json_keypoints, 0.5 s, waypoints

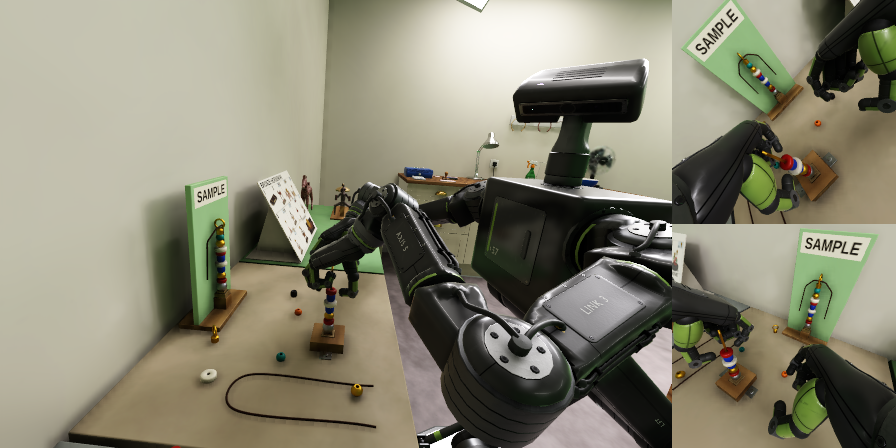R 449 -91 110, -5 51 -86, 99 10 0, 25, tips 16 19 107, 16 75 108, 6 44 74, -10 40 66, -22 39 60. L 465 34 111, 1 0 -100, -94 33 -1, 20, tips 16 -22 106, 17 -72 107, 6 -43 72, -10 -40 63, -22 -40 57. Base. Camera 494 584 408, -5 -96 -26, -100 4 6
{"right": {"points": [455.1, -151.8, 213.6, 427.1, -93.4, 110.1, 471.7, -88.9, 110.3], "thumb": [15.9, 19.2, 106.6], "index": [16.3, 74.6, 107.6], "middle": [6.0, 43.5, 74.1], "ring": [-10.1, 40.5, 65.9], "little": [-21.8, 39.2, 59.7]}, "left": {"points": [464.8, 34.0, 231.0, 446.4, 41.0, 110.9, 484.6, 27.5, 111.1], "thumb": [16.5, -22.1, 106.5], "index": [17.1, -72.0, 107.4], "middle": [6.0, -43.2, 72.4], "ring": [-9.8, -40.3, 63.4], "little": [-21.9, -40.0, 56.7]}, "base": [0.0, 0.0, 0.000]}

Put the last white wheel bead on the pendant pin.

{"right": {"points": [455.1, -151.3, 213.6, 427.0, -92.8, 110.1, 471.8, -88.3, 110.3], "thumb": [15.8, 19.3, 106.6], "index": [16.4, 75.4, 107.7], "middle": [6.2, 43.8, 73.8], "ring": [-10.1, 40.5, 66.1], "little": [-21.5, 39.3, 59.7]}, "left": {"points": [509.0, 76.9, 220.0, 486.9, 82.1, 99.9, 532.0, 72.6, 100.1], "thumb": [16.5, -18.1, 106.5], "index": [16.2, -75.0, 107.4], "middle": [6.5, -43.6, 74.2], "ring": [-9.8, -40.3, 65.4], "little": [-20.8, -39.8, 59.1]}, "base": [0.0, 0.1, 0.000]}
